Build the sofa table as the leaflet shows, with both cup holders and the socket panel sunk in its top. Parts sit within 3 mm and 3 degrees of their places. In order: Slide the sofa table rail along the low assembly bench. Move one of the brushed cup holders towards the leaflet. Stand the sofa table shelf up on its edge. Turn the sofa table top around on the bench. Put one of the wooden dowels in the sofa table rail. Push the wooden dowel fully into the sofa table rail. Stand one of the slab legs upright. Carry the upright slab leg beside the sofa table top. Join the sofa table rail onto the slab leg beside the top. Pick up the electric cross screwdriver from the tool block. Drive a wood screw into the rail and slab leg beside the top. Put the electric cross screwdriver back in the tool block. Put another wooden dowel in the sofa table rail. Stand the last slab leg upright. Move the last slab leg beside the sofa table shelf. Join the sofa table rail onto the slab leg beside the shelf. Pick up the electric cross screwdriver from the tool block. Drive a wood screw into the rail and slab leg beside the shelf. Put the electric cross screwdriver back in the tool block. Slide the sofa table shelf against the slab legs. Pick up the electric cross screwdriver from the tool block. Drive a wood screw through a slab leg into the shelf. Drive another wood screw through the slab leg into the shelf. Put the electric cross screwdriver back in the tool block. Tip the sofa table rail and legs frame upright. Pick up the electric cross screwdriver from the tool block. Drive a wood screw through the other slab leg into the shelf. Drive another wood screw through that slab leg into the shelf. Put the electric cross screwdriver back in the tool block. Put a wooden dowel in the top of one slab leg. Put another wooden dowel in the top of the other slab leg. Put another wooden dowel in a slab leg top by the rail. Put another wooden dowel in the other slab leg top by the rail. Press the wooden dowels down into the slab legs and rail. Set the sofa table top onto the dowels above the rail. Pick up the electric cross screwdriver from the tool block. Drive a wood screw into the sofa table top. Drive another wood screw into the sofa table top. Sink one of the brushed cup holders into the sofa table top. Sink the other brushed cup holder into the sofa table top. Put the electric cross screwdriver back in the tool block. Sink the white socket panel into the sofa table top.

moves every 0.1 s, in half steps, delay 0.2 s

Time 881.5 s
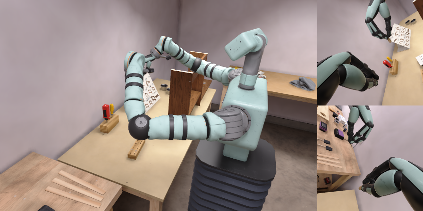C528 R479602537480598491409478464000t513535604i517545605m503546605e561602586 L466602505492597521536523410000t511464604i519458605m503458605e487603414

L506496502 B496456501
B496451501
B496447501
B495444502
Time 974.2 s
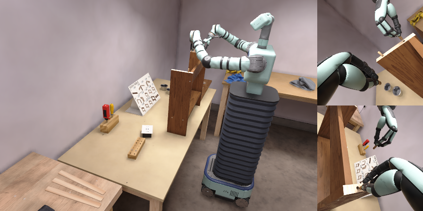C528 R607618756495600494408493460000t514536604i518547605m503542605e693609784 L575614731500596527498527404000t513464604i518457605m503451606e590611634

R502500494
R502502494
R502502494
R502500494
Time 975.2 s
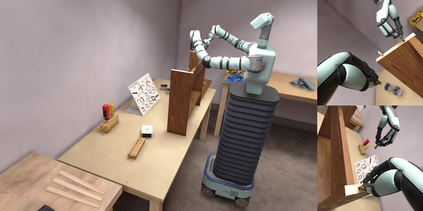C528 R607620756495600494408493460000t514536604i518547605m503542605e693610784 L575614731500596527498527404000t513464604i518457605m503451606e590611634

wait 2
R501498498
R503500499
R503500497
R501500496
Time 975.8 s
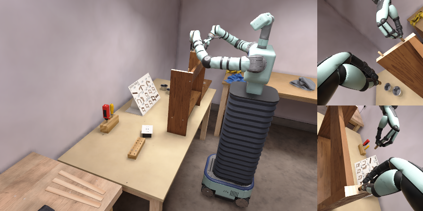C528 R607620755495600494408493460000t514536604i518547605m503542605e693610784 L575614731500596527498527404000t513464604i518457605m503451606e590611634

R501502496
R501502496
R501502496
R501502496t500506498
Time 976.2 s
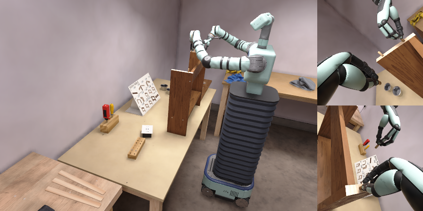C528 R607621755495600494408493460000t514536604i518547605m503542605e693610784 L575614731500596527498527404000t513464604i518457605m503451606e590611634

R501502496t500507497i499494498m500498499
Rt500508497
hold
hold
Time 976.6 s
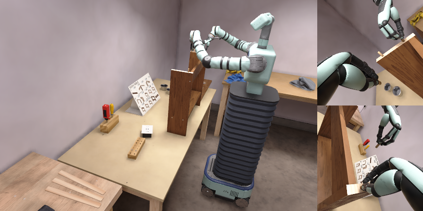C528 R607621755495600494409493460000t514536604i518546605m503541604e694611784 L575614731500596527498527404000t513464604i518457605m503451606e590611634

Rt500506498i500496499m501500500
Rt500497500i500502500m500506501
Rt499489501i500509501m500512501
Rt499486501i500510500m500514501
R499500496t499488501i499509500m500514501
R501498496t500494500i500505500m500506500
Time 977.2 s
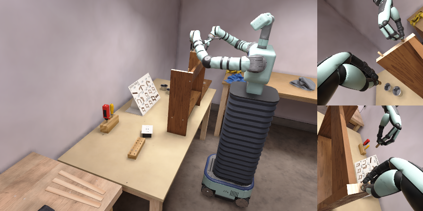C528 R607622756495600494408493460001t513533604i518549605m503545604e694611784 L575614731500596527498527404000t513464604i518457605m503451606e590611634

Ri500502500
Rm500499500
Ri500499500
hold
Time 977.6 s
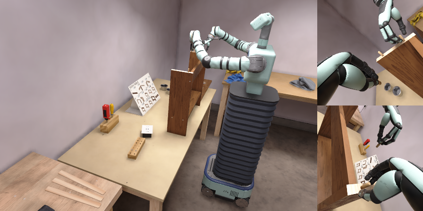C528 R607622755495600494409493460022t513522604i518557605m503558605e694611784 L575614731500596527498527404000t513464604i518457605m503451606e590611634

hold
R501486496
R501474496
R501460496
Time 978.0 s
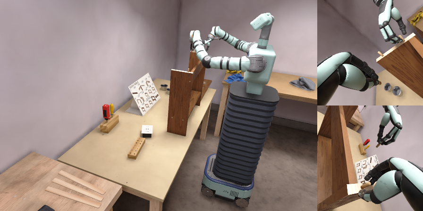C528 R607622755495600494409493460022t513522604i518556605m503557605e694611784 L575614731500596527498527404000t513464604i518457605m503451606e590611634

R501450496
R503456497
R503470497
R501484496
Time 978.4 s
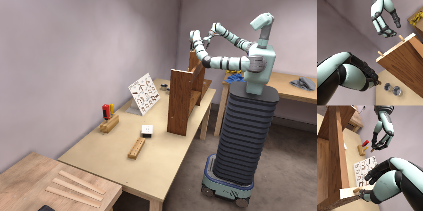C528 R607613755495600494408493460022t513522604i518556605m503557605e692606784 L575614731500596527498527404000t513464604i518457605m503451606e590611634

hold
hold
R496496486 L498496487
R487496475499498502500 L492496472500498500500
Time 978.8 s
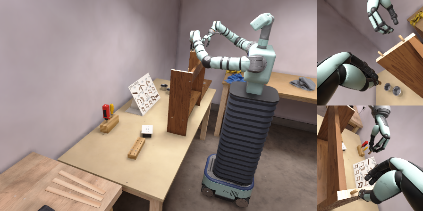C528 R607611755495600494408493460022t513522604i518556605m503557605e691604784 L575614731500596527498527404000t513464604i518457605m503451606e590611634

R474498458499496504500 L484498453498494499500
R464500442499494504500 L477498434497492501500
R453500426499494504500 L470496417497490501500
R445500415498492506500 L464496404496488499500
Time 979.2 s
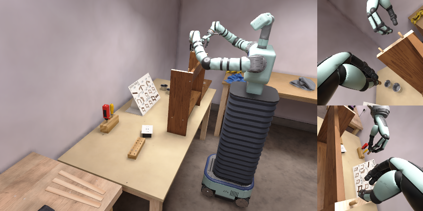C528 R603611749494600494410492458022t513522604i518556605m503557605e687605783 L572614724499596526501526404000t513464604i518457605m503451606e588612629

R443500410498492508500e417522471 L461496399494488498500
R441500409498492508500e415522464 L462496397494488500500
R440500411498492508500e419518459 L464496398496488501500
R441498409496492507500 L462494397496488501500
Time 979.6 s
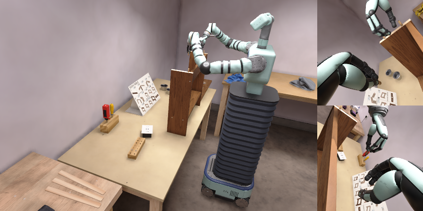C528 R590612731491599492412488453022t513522604i518556605m503557605e670607779 L564614703497597524510524403000t513464604i518457605m503451606e583615613

R441500409496492507500 L462496397494488500500
R441502409498492508500 L462496397494488498500
R441500409498492508500 L462496397496488499500e508504431
R440500411498492508500 L462496397496488501500
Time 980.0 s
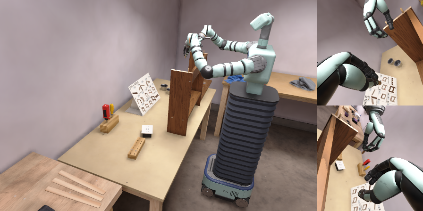C528 R576612711487599489416483448022t513522604i518556605m503557605e653609769 L555614681494598520519521404000t513464604i518457605m503451606e582616595

R440500411498492508500 L462496397494488500500
R442500412498492508500 L463496400494488500500
R442502414498492508500e449506418 L463496400494488500500
R443502416495492509500 L464496402496488501500
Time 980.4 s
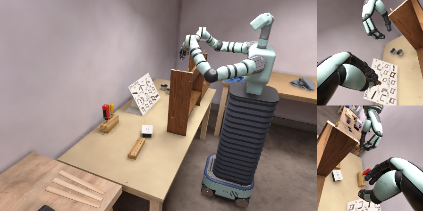C528 R562613691484598486421479443022t513522604i518556605m503557605e638609754 L545613658492598517528518406000t513464604i518457605m503451606e584616579

R449500423496494507500 L469498414496488501500
R458500436498494506500 L475502429496490501500e514502471
R469500454498496506500 L482506446496494501500
R480498472498498506500 L488510465496496501500
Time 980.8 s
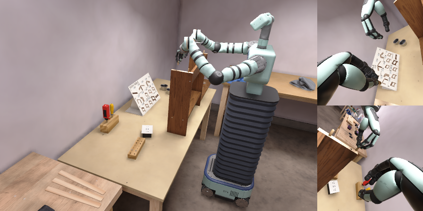C528 R549614672482597484425475438022t513522604i518556605m503557605e628609736 L537614637491599513536516408000t513464604i518457605m503451606e589614566

R489496488 L495512484
R499498497 L501512496
L504508501500498500500
L504504501
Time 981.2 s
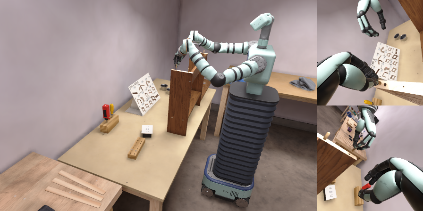C528 R544614666480596483427473437022t513522604i518556605m503557605e625607728 L534617629490599511538514409000t513464604i518457605m503451606e591615562

R504496501 L504500501
L504498501
hold
hold
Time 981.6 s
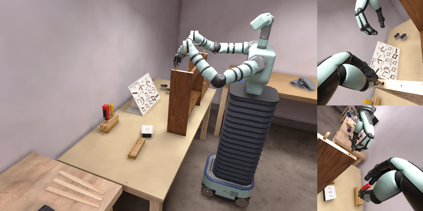C528 R544614666479596482427473437022t513522604i518556605m503557605e625607727 L534618629490599511539514409000t513464604i518457605m503451606e591617561

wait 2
R505496504 L503496503
R506496506 L504496506
R506498506
hold
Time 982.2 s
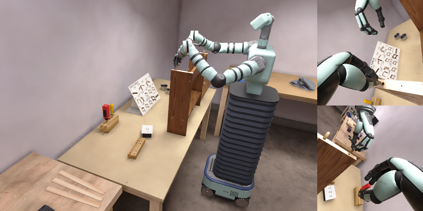C528 R544614666479596483427473437022t513522604i518556605m503557605e625607728 L534618630490599511539514409000t513464604i518457605m503451606e591617562

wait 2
L504498501
R504496501
L504500501
L504502501
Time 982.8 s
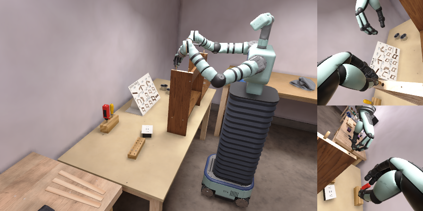C528 R544614667479596482427473437022t513522604i518556605m503557605e625608728 L534618630490599511539514409000t513464604i518457605m503451606e591617562

hold
L504500501
hold
hold
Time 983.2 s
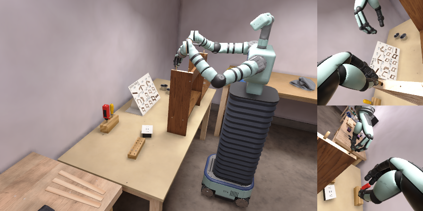C528 R544614667479596482427473437022t513522604i518556605m503557605e625608728 L534619630490599511539514409000t513464604i518457605m503451606e591617562

hold
L506498502
L506500502
L504500501
L504500501
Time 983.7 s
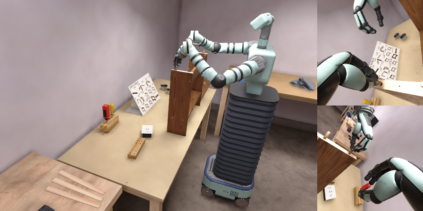C528 R544614667479596482427473437022t513522604i518556605m503557605e625608728 L535620630490599511539514409000t513464604i518457605m503451606e592617561

L504502501
L504502501
L503500503
L503500503
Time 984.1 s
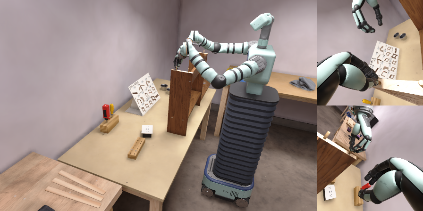C528 R544614667479596482427473437022t513522604i518556605m503557605e625608728 L535621630490599511539514409000t513464604i518457605m503451606e592618561

L504502501
L504502501
hold
Li499505498
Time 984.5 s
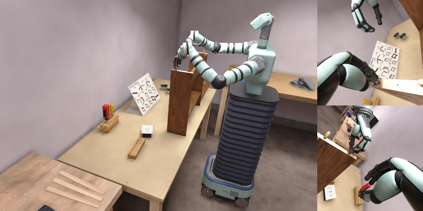C528 R545614667479596482427473437022t513522604i518556605m503557605e625608728 L534621630490599511539514409000t513464604i518457605m503451606e592618561

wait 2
Lt500496499i500503499m500502499
Lt501500500i501500500m500501500
Lt500501500i500499500m500499500
Lt500502500i500497500m500498500
Lt500502500i500497500m500498500
Lt500503500i500497500m500497500
Lt500510500i500489500m500493499
